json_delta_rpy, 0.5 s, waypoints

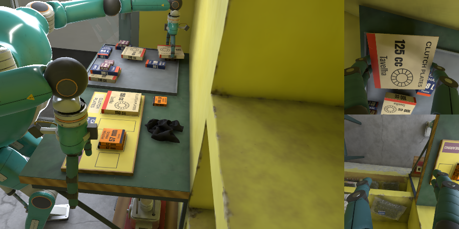R 340 -522 164, 0 -1 -100, 0 100 -1, 126, tips 0 -75 146, 12 74 147, -12 74 147. L 653 435 62, 1 0 -100, 1 -100 0, 121, tips 0 69 147, 12 -69 147, -12 -69 147. Base. Camera 452 -988 654, 14 81 -57, 99 -11 9

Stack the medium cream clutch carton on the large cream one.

{"right": {"position": {"x": -0.3, "y": -0.1, "z": 0.0}, "index": {"index_x": 0.0, "index_y": -0.1, "index_z": 0.0}, "middle": {"middle_x": 0.0, "middle_y": -0.1, "middle_z": 0.0}}, "left": {"position": {"x": -84.4, "y": -162.0, "z": 31.1}, "rotation": {"roll": -0.2, "pitch": 0.5, "yaw": 29.3}, "grip": 0.84, "thumb": {"thumb_x": 0.0, "thumb_y": -18.5, "thumb_z": 3.9}, "index": {"index_x": 0.0, "index_y": 15.1, "index_z": 3.5}, "middle": {"middle_x": 0.0, "middle_y": 13.9, "middle_z": 3.7}}}
